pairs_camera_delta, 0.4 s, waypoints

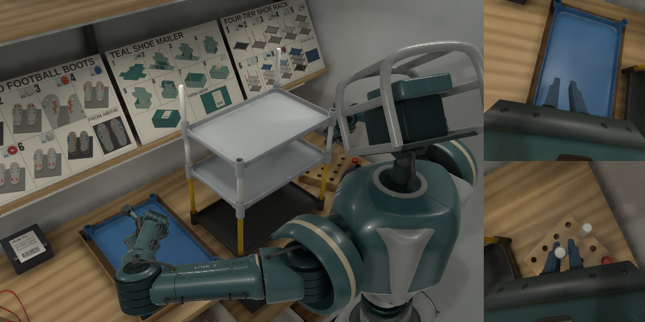R 344 -77 1748, -24 43 87, 87 -30 39, 15. L -291 246 1291, -33 42 84, 77 -39 50, 18. Base. Camera 1127, -1 -80 -60

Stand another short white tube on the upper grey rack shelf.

R: position x=-1 y=-117 z=-88 grip=-15 | L: position x=+0 y=+0 z=+0 | base forward=+0 left=+0 turn_left=+0.0
